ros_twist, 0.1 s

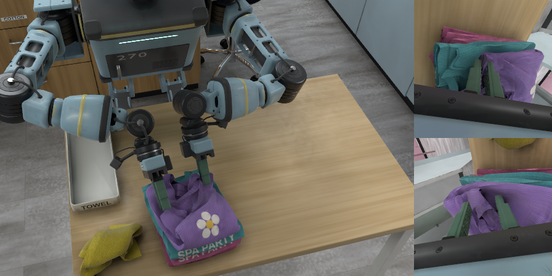R 647 -47 883, 75 12 -65, -64 -9 -76, 41. L 581 74 861, 54 7 -84, 83 11 55, 8. Base. Camera 1270 -98 1828, -64 16 -75, 24 97 1

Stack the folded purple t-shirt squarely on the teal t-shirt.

right_twist: {linear: {x: 0.026, y: 0.001, z: -0.021}, angular: {x: 0.00, y: 0.00, z: 0.00}}
right_gripper: {position: 0.041}
left_twist: {linear: {x: 0.000, y: 0.000, z: 0.000}, angular: {x: 0.00, y: 0.00, z: 0.00}}
left_gripper: {position: 0.005}
cmd_vel: {linear: {x: 0.000, y: 0.000}, angular: {z: 0.00}}
